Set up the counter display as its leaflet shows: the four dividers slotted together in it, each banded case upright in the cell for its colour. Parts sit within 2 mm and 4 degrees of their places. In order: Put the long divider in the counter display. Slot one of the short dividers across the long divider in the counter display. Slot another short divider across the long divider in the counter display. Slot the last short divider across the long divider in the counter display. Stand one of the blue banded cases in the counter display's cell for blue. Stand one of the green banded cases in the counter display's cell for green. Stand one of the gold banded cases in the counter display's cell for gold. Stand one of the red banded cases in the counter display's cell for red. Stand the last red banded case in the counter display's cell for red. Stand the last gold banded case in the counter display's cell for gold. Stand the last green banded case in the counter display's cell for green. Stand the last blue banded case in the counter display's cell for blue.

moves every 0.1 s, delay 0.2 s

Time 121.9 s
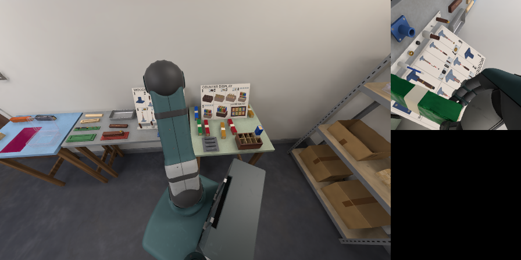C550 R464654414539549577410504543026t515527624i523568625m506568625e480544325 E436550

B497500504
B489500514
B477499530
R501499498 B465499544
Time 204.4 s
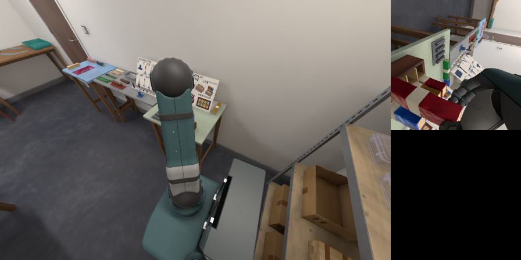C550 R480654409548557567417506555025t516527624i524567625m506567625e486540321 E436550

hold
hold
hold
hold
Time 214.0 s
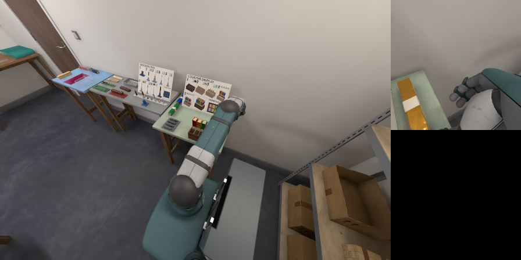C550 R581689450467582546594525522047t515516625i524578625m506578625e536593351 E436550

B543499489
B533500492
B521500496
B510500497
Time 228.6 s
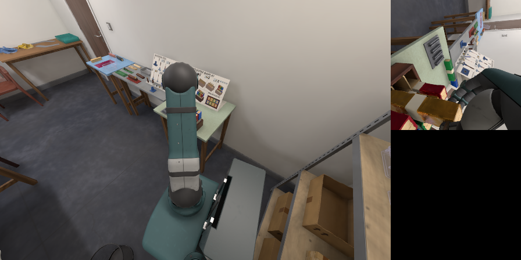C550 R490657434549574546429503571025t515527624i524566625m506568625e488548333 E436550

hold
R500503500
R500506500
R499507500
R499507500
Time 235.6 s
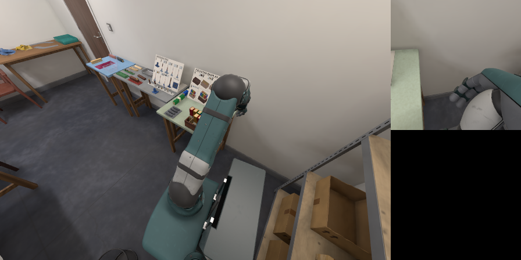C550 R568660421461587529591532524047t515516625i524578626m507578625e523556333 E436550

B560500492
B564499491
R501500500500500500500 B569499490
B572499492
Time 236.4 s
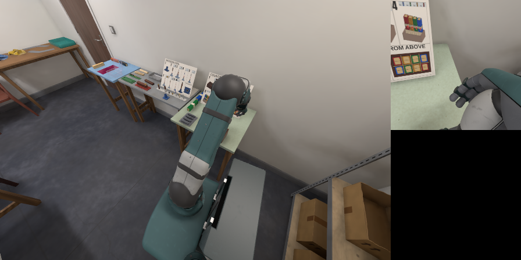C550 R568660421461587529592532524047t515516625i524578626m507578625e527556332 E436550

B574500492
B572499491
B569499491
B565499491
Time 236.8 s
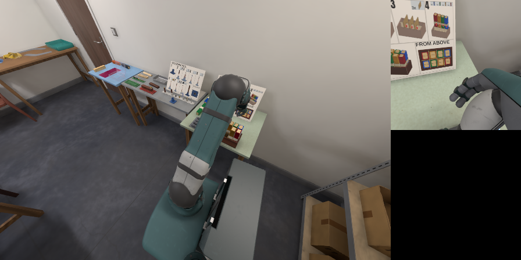C550 R568660421461587529592532524047t515516625i524578626m507578625e527556332 E436550

B561500494
B556500494
B550500493
B544500493
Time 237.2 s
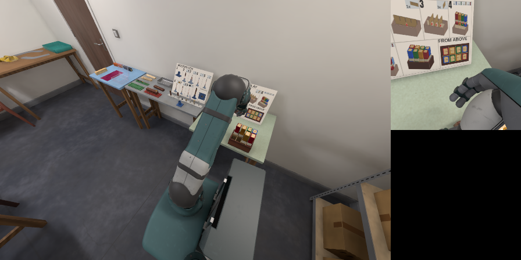C550 R568660421461587529592532524047t515516625i524578626m507578625e526556332 E436550

B538500494
B531500496
B523500497
B515500498
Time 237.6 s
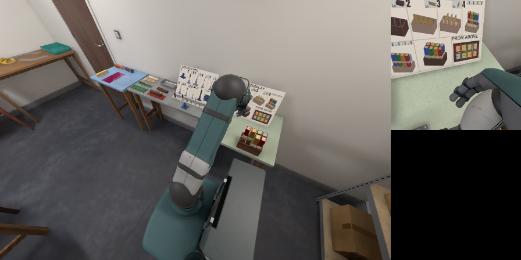C550 R568660421462587529592532524047t515516625i524578626m507578625e524556333 E436550

B507500498
B505500497
B508500494
B516500489
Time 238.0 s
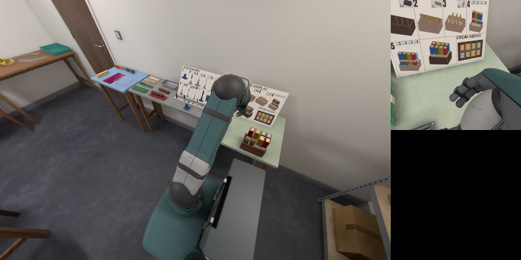C550 R568660421461587529592532524047t515516625i524578626m507578625e523556333 E436550

B524500484
B531499480
B538499475
B545499471
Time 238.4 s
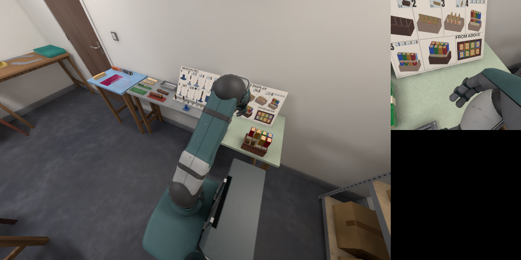C550 R568660421461587529591532524047t515516625i524578626m507578625e523556333 E436550

B552498467
R499500500 B557498463
B562498460
B566497458
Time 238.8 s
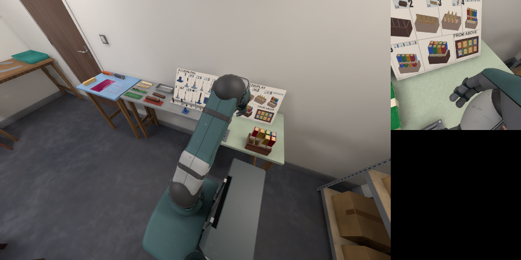C550 R568660421461587529592532524047t515516625i524578626m507578625e523556333 E436550

R500500500 B570497454
B572497454
B574497453
B575496450
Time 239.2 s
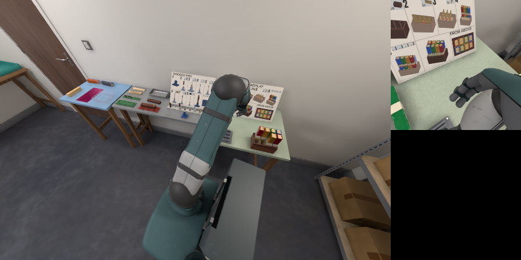C550 R568660421461587529592532524047t515516625i524578626m507578625e526556332 E436550

B575496451
B574497452
R501500500 B573497454
B570497454
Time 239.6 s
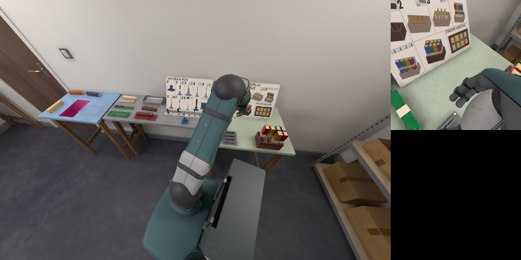C550 R568660421461587529592532524047t515516625i524578626m507578625e523556333 E436550

B568497456
B564497459
B559498462
B553498467
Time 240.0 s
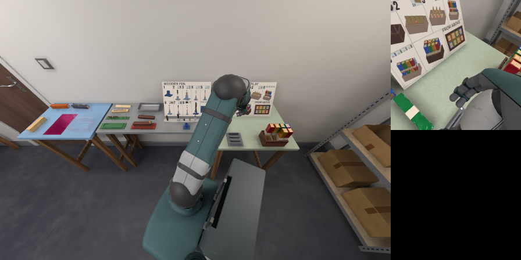C550 R569660420462587529592532524047t515516625i524578626m507578625e524556333 E436550

B547498470
R500500500 B540498473
B533499479
B526499485
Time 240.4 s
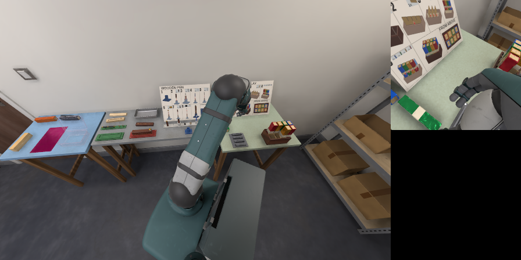C550 R569660420462587529592532524047t515516625i524578626m507578625e525556332 E436550

R500500500 B519499489
B511499493
hold
hold
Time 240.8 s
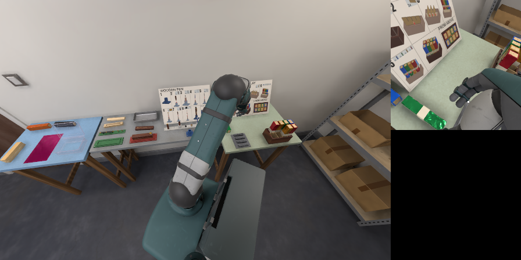C550 R568660421461587529592532524047t515516625i524578626m507578625e524556333 E436550

hold
hold
hold
hold
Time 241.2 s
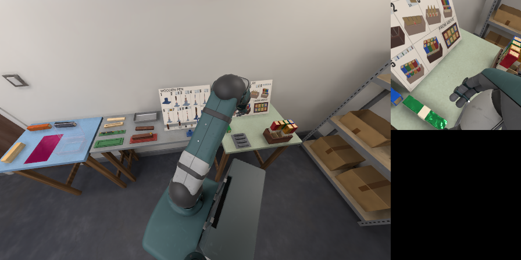C550 R568660421461587529591532524047t515516625i524578626m507578625e523556333 E436550

hold
hold
hold
R501514500 B500500500
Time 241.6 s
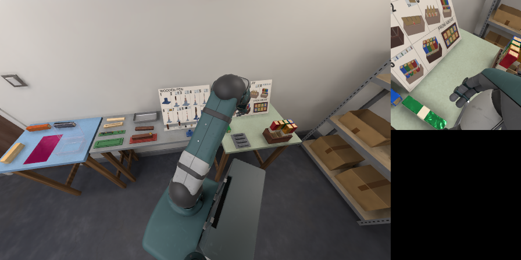C550 R568660421461587529591532524047t515516625i524578626m507578625e523556333 E436550

R502530501
R503546502
R503554503
R503556502
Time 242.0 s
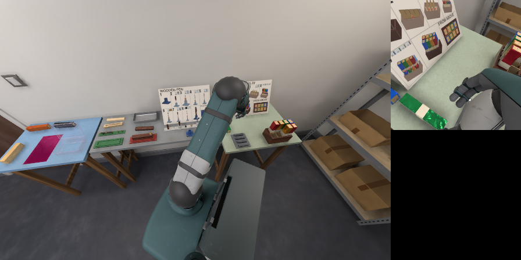C550 R569668421461587529591532524047t515516625i524578626m507578625e525559336 E436550

R503551502
R503539501
R502526501
R501513500
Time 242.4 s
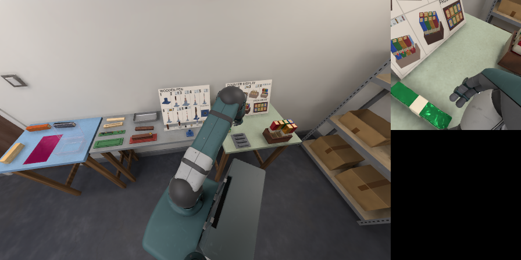C550 R570691422461588529591533524047t515516625i524578626m507578625e531574345 E436550

R501505499
hold
hold
R499508502
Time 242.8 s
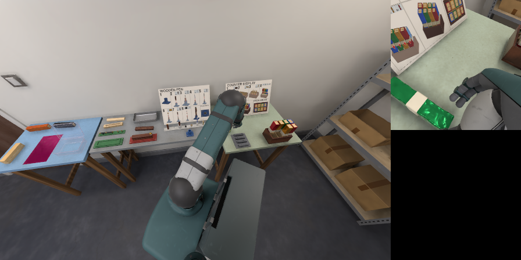C550 R570695422461588529592532524047t515516625i524578626m507578625e531577346 E436550

R498517503500499500500
R497523503500498500500
R497522503
R497519502500499500500
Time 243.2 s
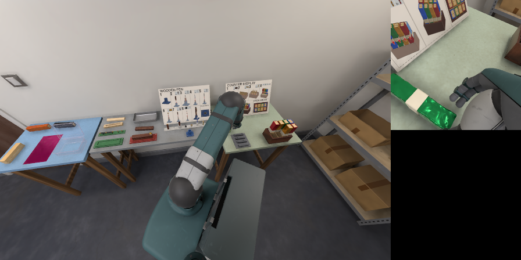C550 R569700423461588529591532525047t515516625i524578626m507578625e532579347 E436550

R498514501
R499507501
R499503500
hold
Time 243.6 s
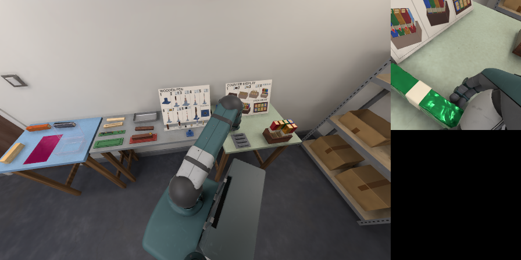C550 R568707424461588528591532526047t515516625i524578626m507578625e533585350 E436550

R500500500
Rt500506500i500495500m500495500
hold
Rt500506500i500495500m500495500
Rt500505500i500494500m500495500
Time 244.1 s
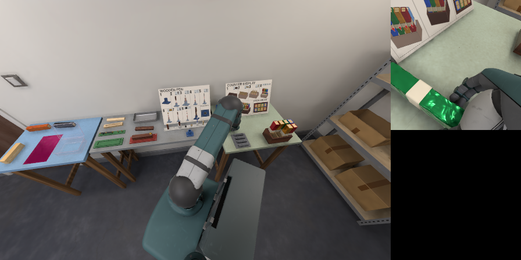C550 R568707424461588528591532526043t515518625i524576626m507576625e533586350 E436550

Rt500505500i500495500m500495500
Rt500505500i500494500m500495500
Rt500501500i500499500m500499500
Rt500507498i500496499m499497499
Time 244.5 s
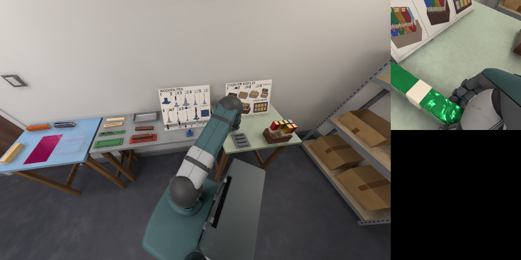C550 R568707424461588528591532526032t515523625i524570626m507570625e533586350 E436550

Rt501514496i499494498m499494497
Rt501518495i499491498m499492497
R500498500m500492497
R500490500i499491498
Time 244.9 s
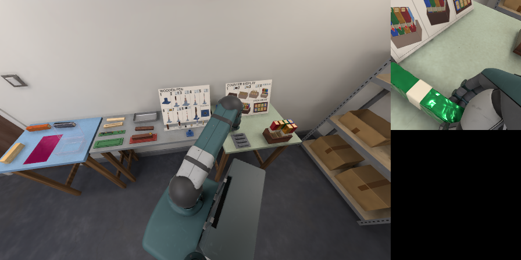C550 R568707424461588528591532526027t515526624i524569625m506569625e533586350 E436550

R500479500m500492497
R499465500500499499500
R496453500500497499500
R488444499500491496500
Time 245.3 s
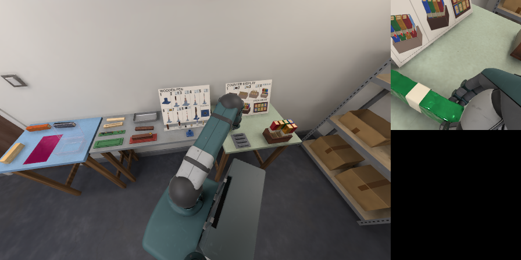C550 R569701424461588528591532526026t515527624i524568625m506569625e532583349 E436550

R479439499500484492500
R472437499500479489500
R468437499500476488500
R465438499499474487500
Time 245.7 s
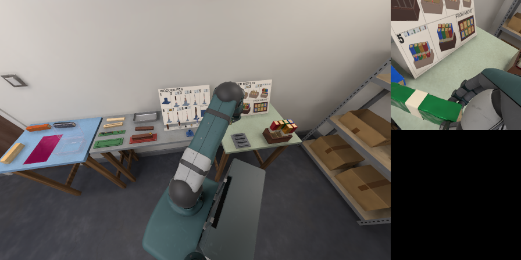C550 R563678423465591523588524540026t515527624i524567625m506568625e526567342 E436550

R463442499499473485500
R461454499500472484500
R460467498500472484500
R460480498500472483500
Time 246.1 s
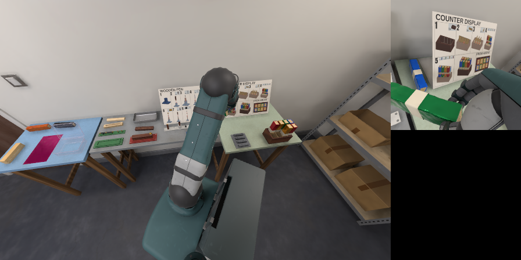C550 R550654422478597512571508570026t515527624i524567625m506568625e515550330 E436550

R459490498501472483500
R459496498501473482500
R459499497501473482500
R460500497502473482500
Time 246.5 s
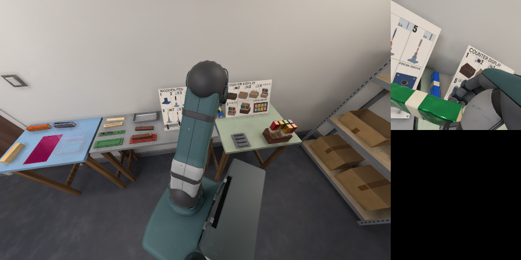C550 R535647420499600508538493592026t515527624i524567625m506568625e506543323 E436550

R460501496502474481500
R460501496503474481500
R460502495503474481500
R461503495504475480500
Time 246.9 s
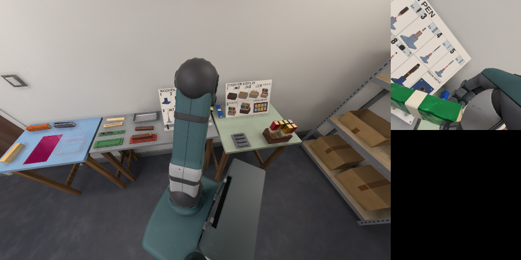C550 R521647419523596515497486599026t515527624i524567625m506568625e500540319 E436550

R462505494505475480500
R462506494505476480500
R462508494505477480500
R463511495506477480500
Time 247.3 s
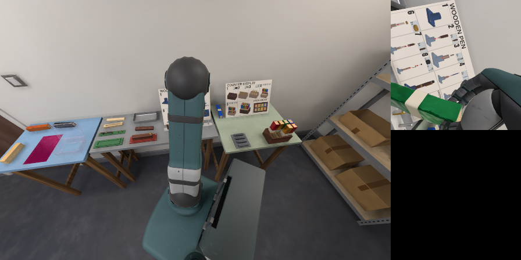C550 R504648417543583535453487588026t515527624i524567625m506568625e494539317 E436550

R464513495507478480500
R467513494507480482500
R471511495506483484500
R478509496505487488500
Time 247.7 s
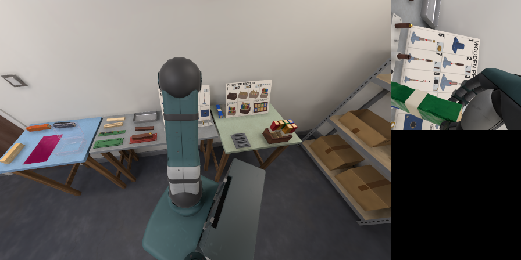C550 R491652415551565557427498568026t515527624i524567625m506568625e489540321 E436550

R485506497503492492500
R492503499502496496500
hold
hold
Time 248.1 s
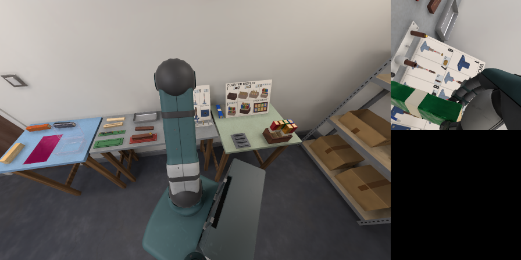C550 R484654415550556566419505558026t515527624i524567625m506568625e487542324 E436550

hold
hold
B499500501
B494500506
B483500516
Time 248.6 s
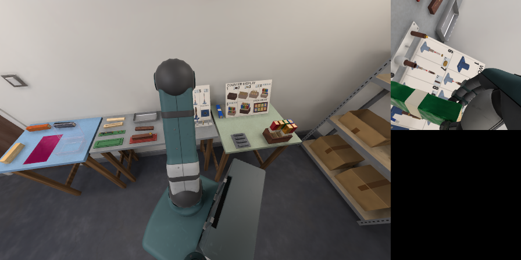C550 R484654415550555567418504558026t515527624i524567625m506568625e486542325 E436550

R501499499500500500500 B470499528
R501499498 B458499539
B448498548
B440497555
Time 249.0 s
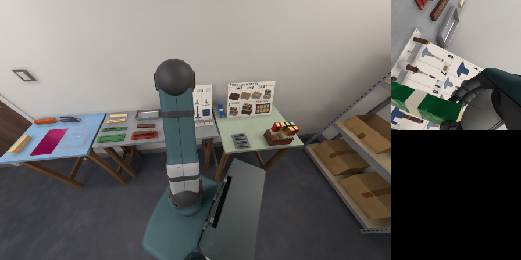C550 R484654415550555567418505558026t515527624i524567625m506568625e487542324 E436550

B435497561
R500499499500500500500 B433496561
B434496563
B437497559
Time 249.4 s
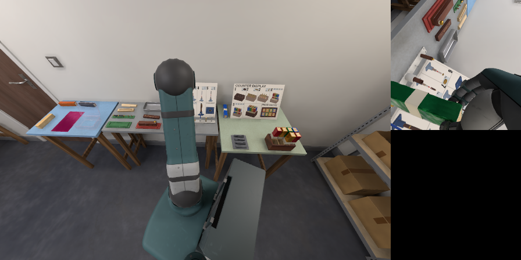C550 R484654415550555567418504557026t515527624i524567625m506568625e484542327 E436550

Rt500514496i499492497m500493498 B442497553
B450498547
R500500501 B461498537
B473499525
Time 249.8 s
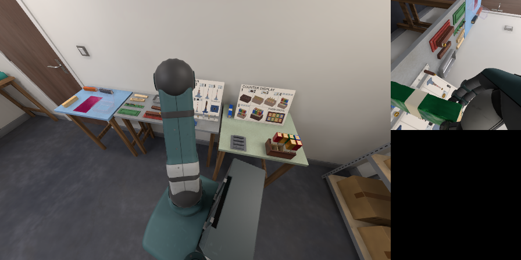C550 R483654415550555567418504557025t515527624i524567625m507568625e484542326 E436550

R499501501 B486499513
R500501501 B494500504
B495500502
B489500503
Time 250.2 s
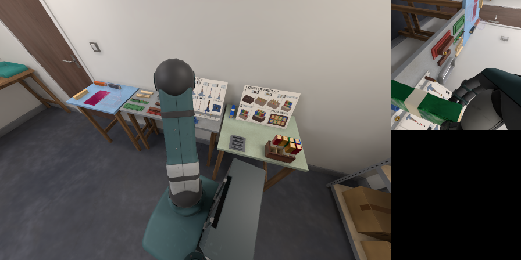C550 R484654415550555567418505557025t515527624i524567625m507568625e486542325 E436550

B482500504
B476500505
B471499506
B465499507
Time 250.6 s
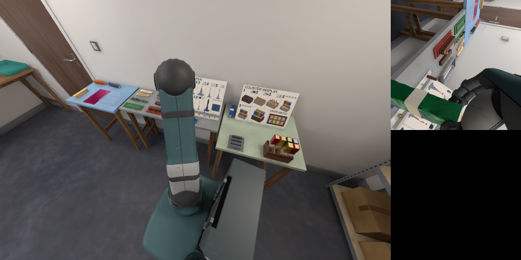C550 R484654415550555567418505558025t515527624i524567625m507568625e486542325 E436550

B459500506
B454500506
B449499509
B445499512
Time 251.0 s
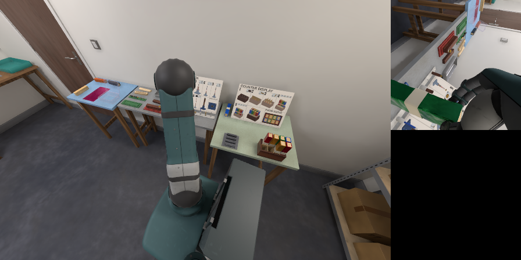C550 R484654415550555567418505558025t515527624i524567625m507568625e486542325 E436550

B441499511
B437499511
B433499513
B430499513
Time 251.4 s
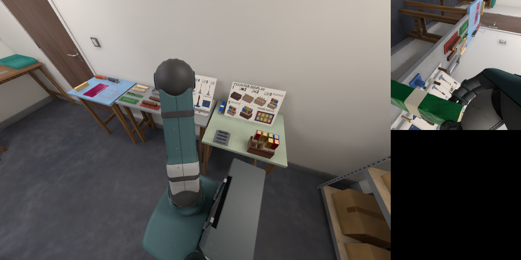C550 R484654415550555567418505558025t515527624i524567625m507568625e487542324 E436550

B428499514
B426499514
B425499515
B423499515
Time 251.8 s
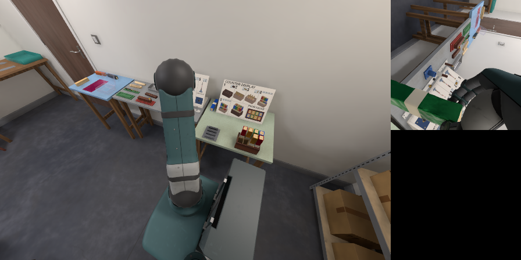C550 R484654415550555567418505558025t515527624i524567625m507568625e486542325 E436550

B422499516
Rt502514497m499492498 B422499516
B423499516
B424499515
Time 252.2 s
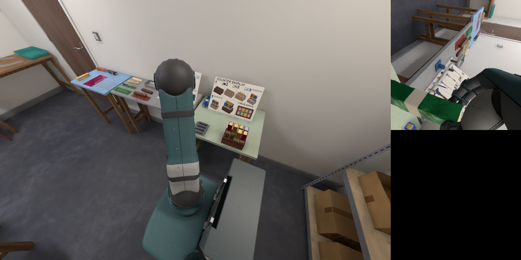C550 R484654415550555567418505558025t515527624i524567625m507568625e483542327 E436550

B425499515
B427499515
B429499514
B432499513
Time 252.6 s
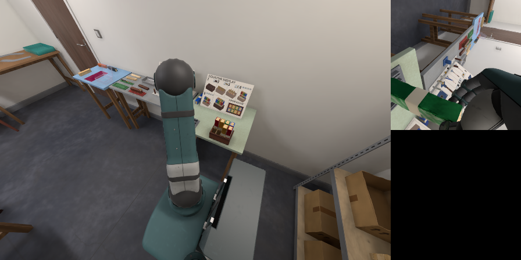C550 R484654415550555567418505558026t515526624i524567624m506568625e483542326 E436550

B435499513
B439499513
B443499511
B447499510
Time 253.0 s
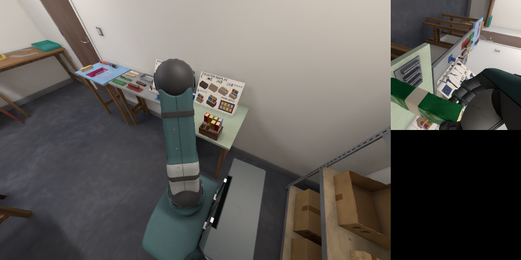C550 R484654415550555567418505558026t515526624i524567624m506568625e484542326 E436550

B451499509
B457499508
B462500506
B468500505
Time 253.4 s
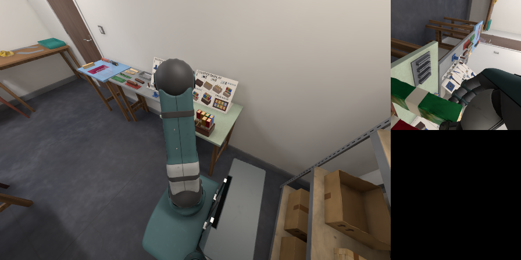C550 R484654415550555567418505557025t515526624i524567624m506568625e484542326 E436550

Rt500515496i499492498 B473500505
B479500505
B485500503
B491500502
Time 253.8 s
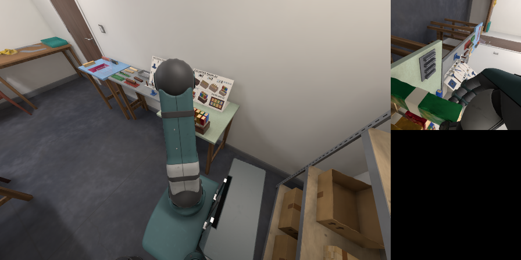C550 R484654415550555567418505557025t515527624i524567625m506568625e486542325 E436550

hold
hold
hold
hold
